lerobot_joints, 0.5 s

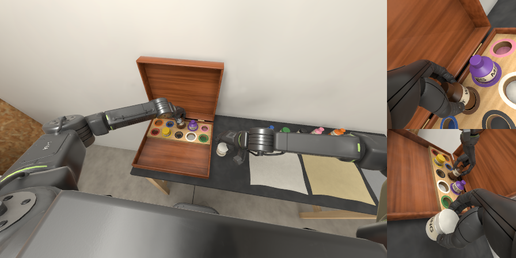R joints 79 52 -108 130 -140 47 -131, 398 -82 967, 0 0 -100, 67 74 0, 39, tips 13 12 104, 20 64 105, 6 64 105, -9 36 47, -18 35 43. L joints 58 44 -80 96 41 -50 43, 561 144 916, -1 0 -100, -94 35 0, 31, tips 13 -17 104, 20 -60 105, 5 -60 105, -9 -36 47, -18 -35 43. Torso joints 820. Base. Head 8 55. Camera 126 10 1479, 56 8 -82, 14 -99 0
{"right_j1.pos": 79.2, "right_j2.pos": 51.8, "right_j3.pos": -107.6, "right_j4.pos": 130.0, "right_j5.pos": -140.5, "right_j6.pos": 46.6, "right_j7.pos": -131.4, "right_grip.pos": 49, "right_thumb_x.pos": 13.1, "right_thumb_y.pos": 11.9, "right_thumb_z.pos": 104.3, "right_index_x.pos": 19.8, "right_index_y.pos": 64.1, "right_index_z.pos": 105.4, "right_middle_x.pos": 5.6, "right_middle_y.pos": 63.6, "right_middle_z.pos": 105.1, "right_ring_x.pos": -8.8, "right_ring_y.pos": 35.7, "right_ring_z.pos": 47.4, "right_little_x.pos": -18.2, "right_little_y.pos": 34.8, "right_little_z.pos": 43.1, "left_j1.pos": 58.1, "left_j2.pos": 43.5, "left_j3.pos": -80.2, "left_j4.pos": 96.1, "left_j5.pos": 41.3, "left_j6.pos": -50.3, "left_j7.pos": 43.2, "left_grip.pos": 38, "left_thumb_x.pos": 12.8, "left_thumb_y.pos": -16.8, "left_thumb_z.pos": 104.4, "left_index_x.pos": 19.8, "left_index_y.pos": -60.4, "left_index_z.pos": 105.5, "left_middle_x.pos": 5.4, "left_middle_y.pos": -59.9, "left_middle_z.pos": 105.3, "left_ring_x.pos": -8.7, "left_ring_y.pos": -36.1, "left_ring_z.pos": 47.2, "left_little_x.pos": -18.4, "left_little_y.pos": -35.3, "left_little_z.pos": 42.9, "t1.pos": 819.5, "forward.pos": 0.0, "left.pos": 0.0, "turn_left.pos": 0.0, "pan.pos": 8.1, "tilt.pos": 55.1}

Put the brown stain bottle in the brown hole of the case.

{"right_j1.pos": 79.2, "right_j2.pos": 51.8, "right_j3.pos": -107.6, "right_j4.pos": 130.0, "right_j5.pos": -140.5, "right_j6.pos": 46.6, "right_j7.pos": -131.4, "right_grip.pos": 30, "right_thumb_x.pos": 13.9, "right_thumb_y.pos": 31.1, "right_thumb_z.pos": 100.7, "right_index_x.pos": 19.2, "right_index_y.pos": 53.2, "right_index_z.pos": 103.7, "right_middle_x.pos": 5.4, "right_middle_y.pos": 53.6, "right_middle_z.pos": 102.3, "right_ring_x.pos": -9.0, "right_ring_y.pos": 35.9, "right_ring_z.pos": 47.3, "right_little_x.pos": -17.9, "right_little_y.pos": 34.8, "right_little_z.pos": 43.1, "left_j1.pos": 57.1, "left_j2.pos": 42.9, "left_j3.pos": -80.3, "left_j4.pos": 94.8, "left_j5.pos": 40.4, "left_j6.pos": -49.1, "left_j7.pos": 43.2, "left_grip.pos": 20, "left_thumb_x.pos": 13.8, "left_thumb_y.pos": -34.9, "left_thumb_z.pos": 100.4, "left_index_x.pos": 19.0, "left_index_y.pos": -50.2, "left_index_z.pos": 103.3, "left_middle_x.pos": 5.1, "left_middle_y.pos": -50.6, "left_middle_z.pos": 102.0, "left_ring_x.pos": -9.0, "left_ring_y.pos": -35.5, "left_ring_z.pos": 47.0, "left_little_x.pos": -18.0, "left_little_y.pos": -35.3, "left_little_z.pos": 42.8, "t1.pos": 819.6, "forward.pos": 0.0, "left.pos": 0.0, "turn_left.pos": 0.0, "pan.pos": 8.0, "tilt.pos": 55.0}
